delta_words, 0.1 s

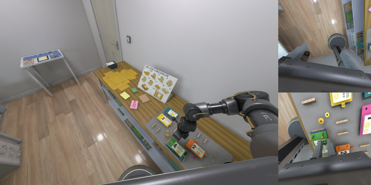R 274 710 237, 0 100 0, 76 0 65, 16. L -501 250 158, 0 100 0, 99 0 12, 110. Base. Head -7 46. Camera 819, 0 72 70, 100 0 0

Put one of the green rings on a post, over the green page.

R left 9 down 9 away 1 tipaway 0 close 5 L right 1 near 1 B500500500
